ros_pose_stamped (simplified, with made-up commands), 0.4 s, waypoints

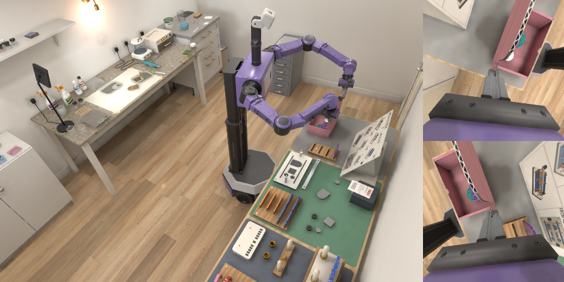R 560 -75 188, 13 32 -94, 93 -37 0, 2. L 611 190 189, 0 -34 -94, -100 0 0, 2. Base. Camera 520 -1615 1461, -35 63 -70, 92 38 -11
right_pose: {position: {x: 0.5603, y: -0.0749, z: 0.1881}, orientation: {x: -0.814, y: -0.554, z: -0.144, w: 0.096}}
right_gripper: {position: 0.0019}
left_pose: {position: {x: 0.6114, y: 0.1897, z: 0.1887}, orientation: {x: 0.695, y: -0.698, z: 0.123, w: 0.121}}
left_gripper: {position: 0.0019}
base: {forward: 0.0000, left: 0.0000, turn_left: 0.000}

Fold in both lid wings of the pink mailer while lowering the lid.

right_pose: {position: {x: 0.5471, y: -0.0651, z: 0.1869}, orientation: {x: -0.927, y: -0.329, z: -0.171, w: 0.055}}
right_gripper: {position: 0.0000}
left_pose: {position: {x: 0.5951, y: 0.1852, z: 0.1875}, orientation: {x: 0.848, y: -0.498, z: 0.158, w: 0.088}}
left_gripper: {position: 0.0000}
